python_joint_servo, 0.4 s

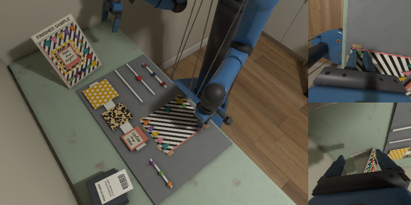R joints 25 -9 135 10 -106 -21, 397 -326 953, 37 0 -93, 0 100 0, 94. L joints 22 -12 116 0 -105 -112, 340 321 826, 0 0 -100, 100 1 0, 21. Torso joints 703. Base. Camera 768 560 1692, -32 -43 -84, -81 59 0
right.servo_j([0.442, -0.157, 2.358, 0.167, -1.849, -0.369])
right.gripper.move(0.094)
left.servo_j([0.387, -0.201, 2.028, 0.001, -1.827, -1.948])
left.gripper.move(0.021)
torso.move(0.703)
base.move(0.000, 0.000, 0.000)

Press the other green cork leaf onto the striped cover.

left.servo_j([0.377, -0.225, 2.080, -0.048, -1.746, -1.949])
left.gripper.move(0.013)
